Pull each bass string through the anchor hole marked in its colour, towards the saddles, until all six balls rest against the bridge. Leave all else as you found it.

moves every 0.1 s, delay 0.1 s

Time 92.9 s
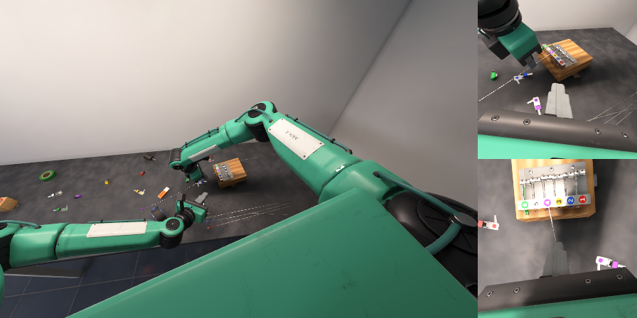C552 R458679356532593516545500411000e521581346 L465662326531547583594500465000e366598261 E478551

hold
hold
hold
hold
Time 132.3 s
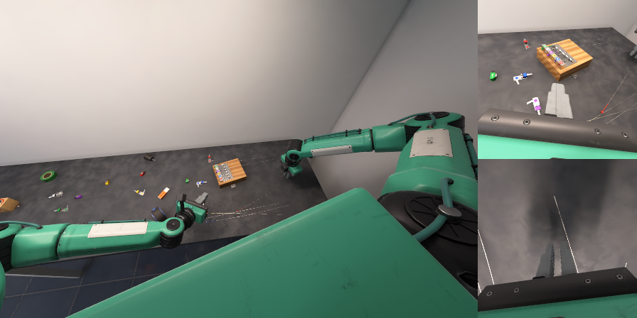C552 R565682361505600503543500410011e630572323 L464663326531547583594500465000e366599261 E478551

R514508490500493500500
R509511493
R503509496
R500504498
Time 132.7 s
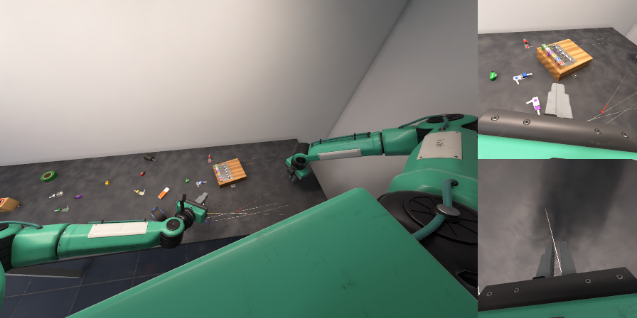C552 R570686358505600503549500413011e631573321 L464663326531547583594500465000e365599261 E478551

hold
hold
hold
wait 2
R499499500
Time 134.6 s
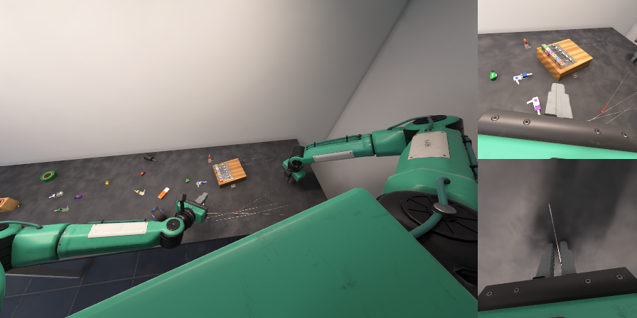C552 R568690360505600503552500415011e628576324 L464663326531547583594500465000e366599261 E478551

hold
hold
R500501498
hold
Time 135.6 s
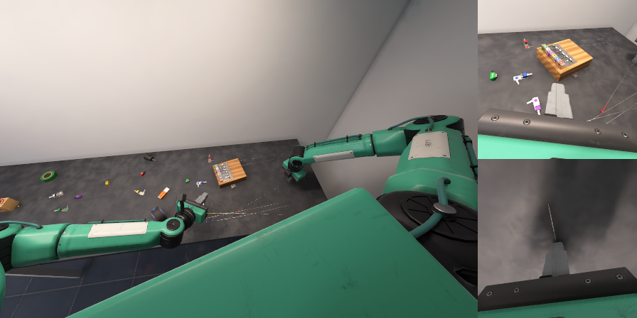C552 R568689359505600503552500415000e629575323 L464663326531547583594500465000e365599261 E478551

R495480501
R493477501
R493480502
R495486501
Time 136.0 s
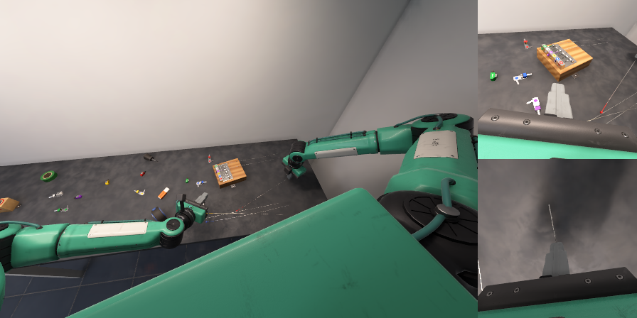C552 R566681360505600503552500415000e630572323 L464663326531547583594500465000e365599261 E478551

R498492500
hold
hold
hold
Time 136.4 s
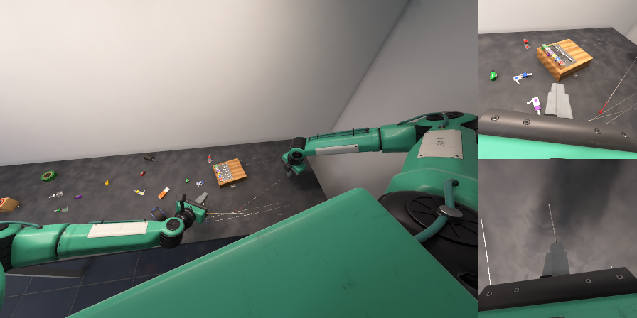C552 R565678361505600503552500415000e631572322 L464663326531547583594500465000e365599261 E478551

hold
hold
hold
hold
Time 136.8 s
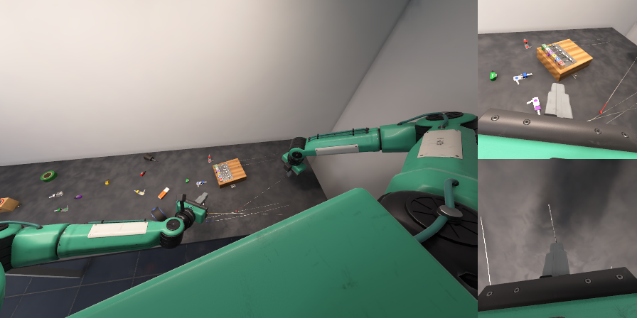C552 R565678361505600503552500415000e631572322 L464663326531547583594500465000e365599261 E478551

R498493499
R496487499
R494477499501501500500
R491467498
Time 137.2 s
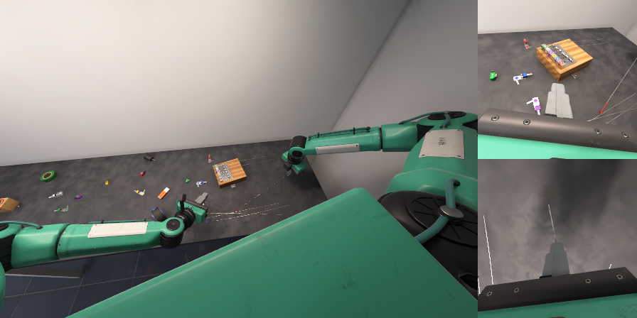C552 R564675361505600503552500415000e632570321 L464663326531547583594500465000e365599261 E478551

R489459498500502499500e502487500
R488455499500502499500
R486453500500502499500
R485454499500502499500
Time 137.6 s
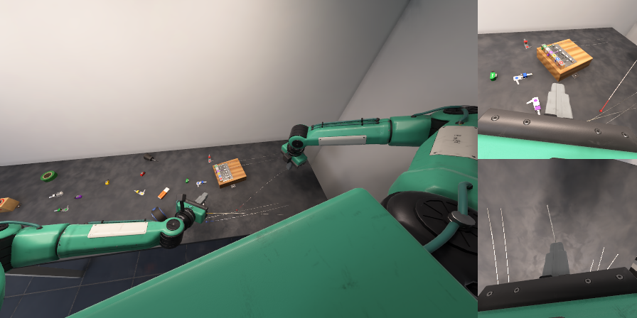C552 R559657361506600504550500413000e633565321 L464663326531547583594500465000e365599261 E478551

R482457500
R479459501500502499500
R475460502501503499500
R471460502501502499500e482489520
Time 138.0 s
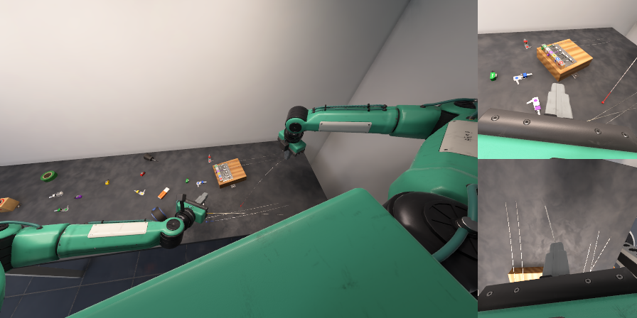C552 R551638361508600504547500412000e630562324 L464663326531547583594500465000e365599261 E478551

R470461503500502498500
R470463506500503498500
R470470510501503499500
R470477515501503499500
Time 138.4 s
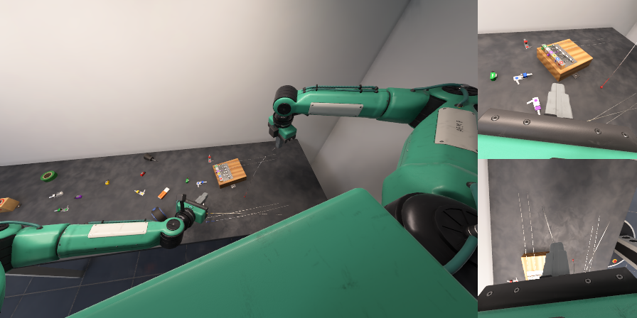C552 R538622364510599505544500410000e620558334 L464663326531547583594500465000e366599261 E478551

R469484520500504499500
R468489523500505499500
R465493520501504500500e463496522
R462494512501503500500e463496520
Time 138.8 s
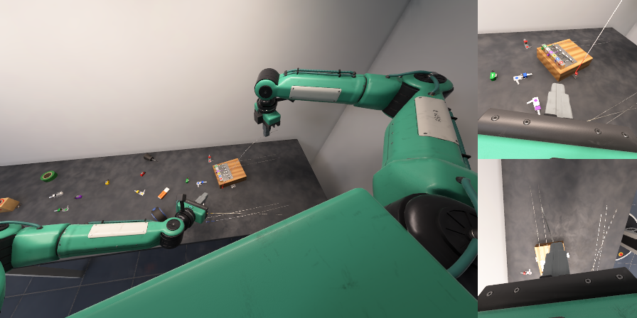C552 R525616373512599504538499407000e605556344 L464663326531547583594500465000e366599261 E478551

R457496499501502500500e460496519
R451497488501502500500
R446499478
R444501472
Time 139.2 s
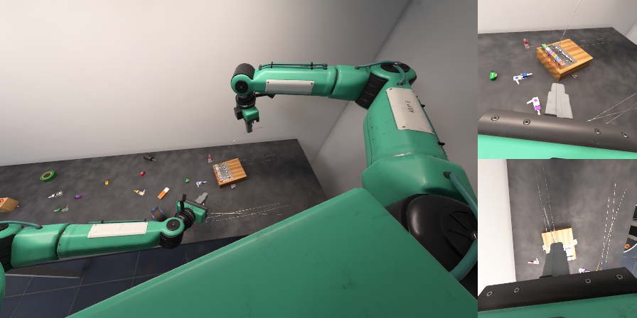C552 R505614372512599504535500406000e586554352 L464663326531547583594500465000e366598261 E478551

R445501471500500501500
R446501472e451500509
R446501471e447500507
R444501470e444502503
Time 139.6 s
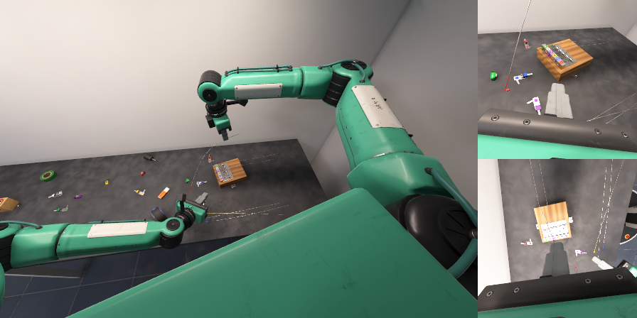C552 R481615360512599504534500406000e564554356 L464662326531547583594500465000e366598260 E478551

R443501469e441502500
R444502470e441504496
R446501472501500499500
R451505474502500496500
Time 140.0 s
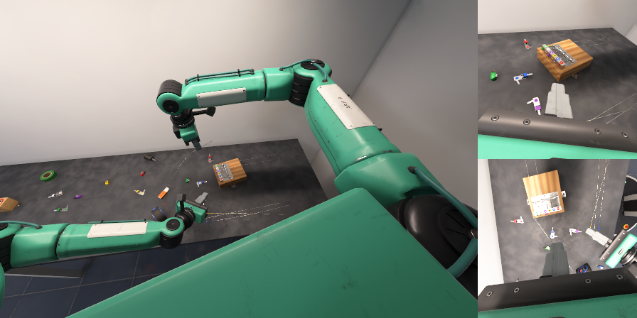C552 R456616347513599504534499406000e538555354 L465662326531547583594500465000e366598261 E478551

R456506479503500493500
R462511482504499490500
R470517486504499490500e447505478
R478523490504500492500
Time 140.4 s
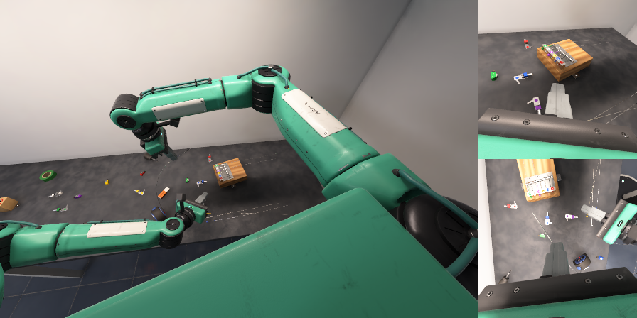C552 R437620338525596509535499406000e513557346 L465662326531547583594500465000e366598261 E478551

R489530495503500495500
R501536499
R513537504
R521537507e512517506
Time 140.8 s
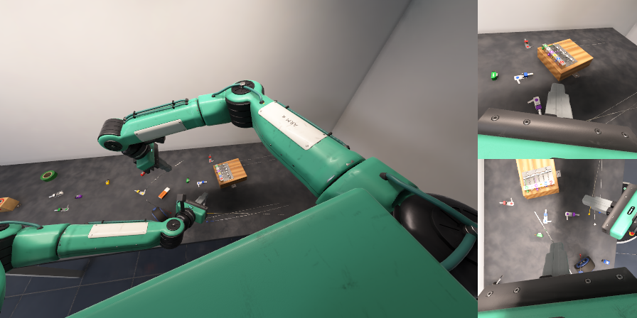C552 R433635337532594511535500406000e508566343 L465663326531547583594500465000e367599261 E478551

R526538508
R527537509
R527536508500500500500
R526534508
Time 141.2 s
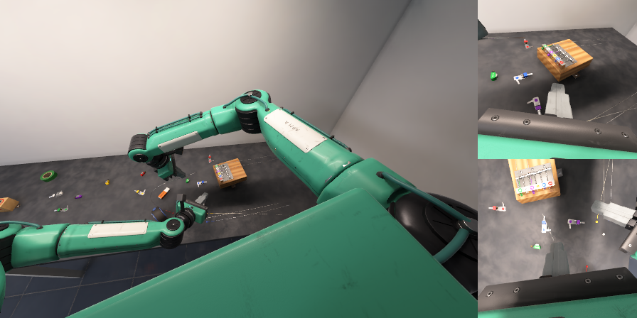C552 R444652340531594512535500406000e516574346 L465663326531547583594500465000e366599261 E478551

R525535508
R525536507500499500500e513518502
R521534506e512514501
R517529505
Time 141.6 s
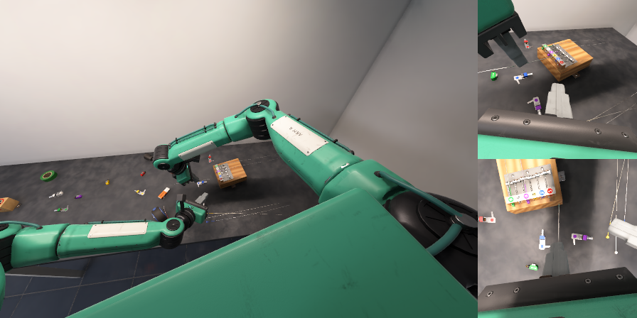C552 R454668344532594512536500407000e523581347 L465663326531547583594500465000e366599261 E478551

R510517502
hold
hold
hold
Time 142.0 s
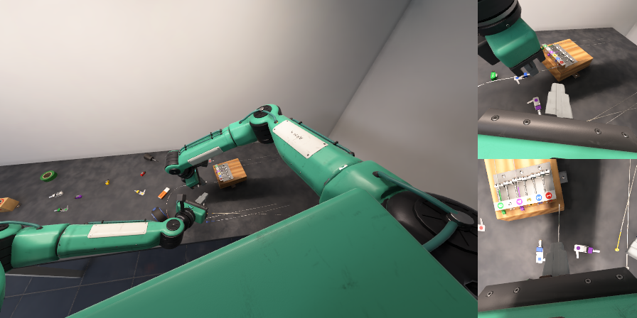C552 R457675345531594512536500407000e524583347 L465663326531547583594500465000e366599261 E478551

hold
hold
R502499500
hold
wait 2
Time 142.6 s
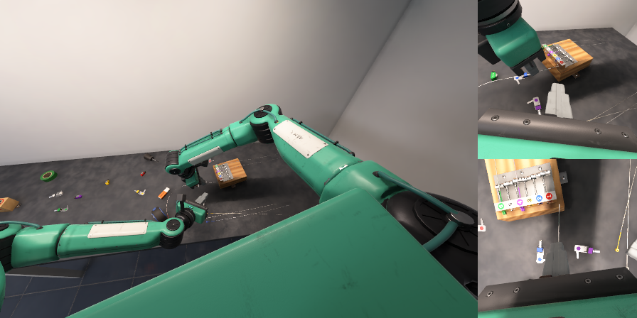C552 R457675345531594512536500407000e524583347 L465663326531547583594500465000e366599261 E478551

R503507500
R505515500
R505513500
R503507500
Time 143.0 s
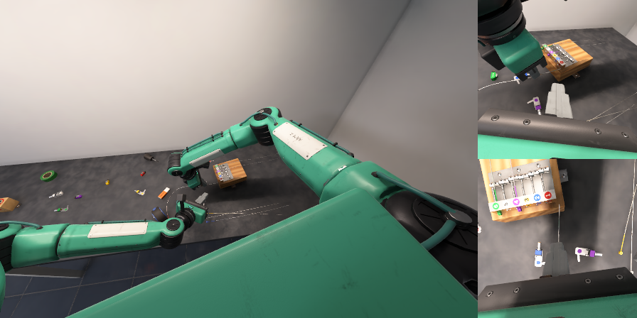C552 R459679346531594512536500407000e525586347 L465663326531547583594500465000e366599261 E478551

R502503500
hold
R501499499
hold
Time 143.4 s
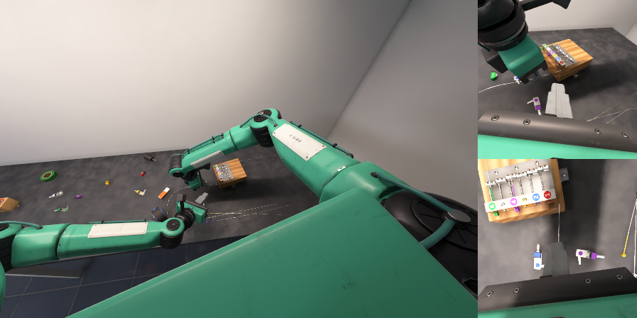C552 R459680346531594512536500407000e525587346 L465663326531547583594500465000e366599261 E478551

R501499499500499499500
R501499501501496497500
R501499503502494494500
R500499504502493493500
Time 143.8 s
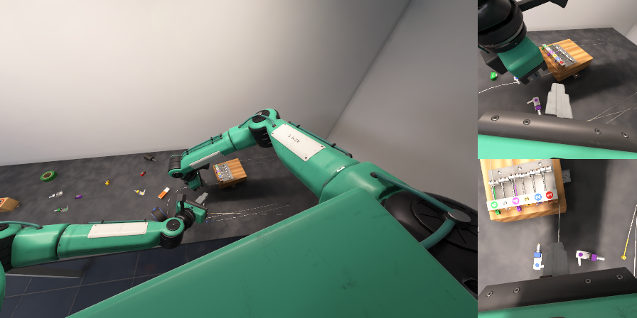C552 R459680346535592515540499408000e522587345 L465663326531547583594500465000e366599261 E478551

R499499503502493493500
R501498502501496495500
R501498500
hold
